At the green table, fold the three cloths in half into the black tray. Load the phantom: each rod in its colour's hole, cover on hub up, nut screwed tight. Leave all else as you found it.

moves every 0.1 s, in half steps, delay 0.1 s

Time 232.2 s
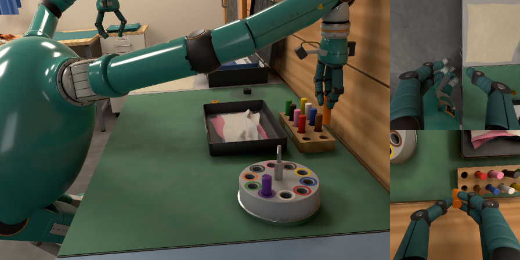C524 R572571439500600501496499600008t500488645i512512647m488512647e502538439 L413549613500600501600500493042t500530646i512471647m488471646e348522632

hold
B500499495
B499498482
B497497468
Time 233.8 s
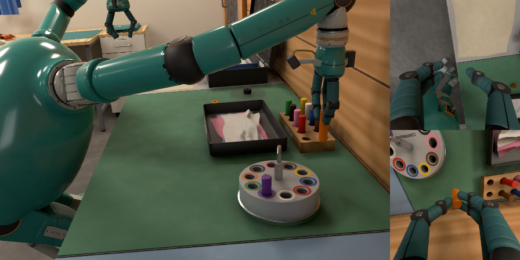C524 R560571417500600500506500600008t500488645i512512647m488512647e490538416 L424549607500600501599500483042t500530646i512471647m488471646e361522632

R436496482i500491496m500490496
R431496481t500512495i500490496m500489496
R429496478502500500500
R429496478504500499500
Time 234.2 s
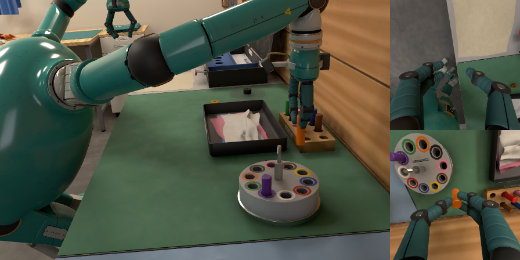C524 R546570413501600501506499600007t500488645i512512646m488512647e474532402 L424549607500600500599500483042t500530646i512471647m488471646e361522632

R429498476e426484457
R432498473e432490465
R441500469e441494473
R449500464t500511496i500492497m500490497
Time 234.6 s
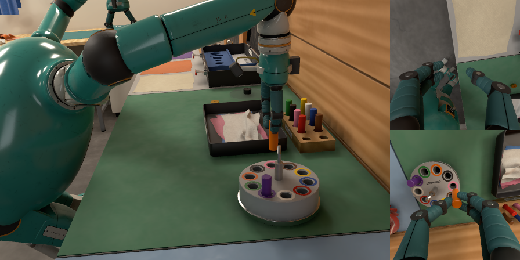C524 R532570408502600502506498600007t500488645i512512646m488512647e462529396 L424549607500600500599500483042t500530646i512471647m488471646e361522632

R455500463t500509497i500493498m500492497
R459502462
R465508466t500509496i500493497
R473514472
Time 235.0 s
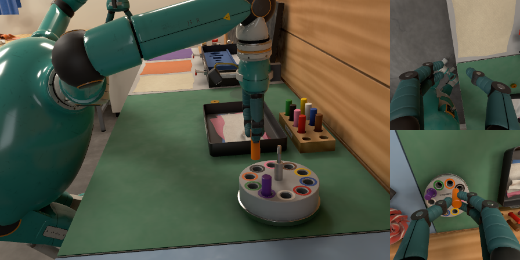C524 R522571399502600503506497600008t500487646i512512647m488512647e449528391 L424549607500600501599500483042t500530646i512471647m488471646e361523632

R485520484
R495522495
R500518500
R502512500
